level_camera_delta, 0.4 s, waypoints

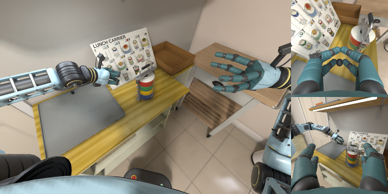R 228 212 274, -95 7 32, 32 3 95, 112, tips 19 -66 131, 19 66 131, -19 66 131, -19 -66 131. L -152 370 431, 45 59 66, 83 0 -56, 0, tips 19 9 129, 19 -5 128, -19 -14 130, -19 15 130. Base. Camera 566, 0 78 62, 100 0 0

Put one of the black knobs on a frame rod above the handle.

R501500500500500500500 L592465495501523500500t500500500i500502499m500509497r500490496 B500500500
